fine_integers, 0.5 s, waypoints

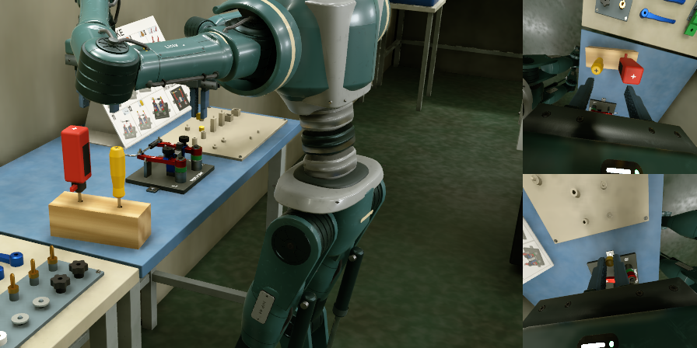R 400 -127 116, 0 0 -100, -99 -16 0, 14. L 312 330 274, 0 1 -100, 99 17 0, 56. Base. Camera -663 1384 734, 46 -80 -39, -86 -52 4
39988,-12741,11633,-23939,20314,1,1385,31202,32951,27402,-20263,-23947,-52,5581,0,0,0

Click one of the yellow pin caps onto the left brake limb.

42678,1991,11679,-23904,20270,3,0,31197,32955,27413,-20266,-23953,-36,5581,-9,9,1
